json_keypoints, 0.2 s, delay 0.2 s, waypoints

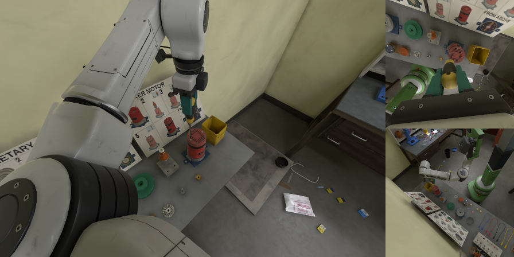R 834 164 354, 0 0 -100, 89 -46 0, 31. Base. Head -6 52. Camera 517 187 651, 61 -6 -79, -10 -99 0
{"arm": {"points": [834.9, 163.8, 473.6, 811.8, 175.8, 353.8, 857.2, 152.5, 353.5]}, "base": [0.0, 0.0, 0.000], "head": [-0.104, 0.908]}

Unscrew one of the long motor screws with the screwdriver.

{"arm": {"points": [835.4, 164.4, 473.9, 825.7, 182.4, 353.9, 844.2, 145.4, 354.0]}, "base": [0.1, -0.2, 0.000], "head": [-0.111, 0.908]}
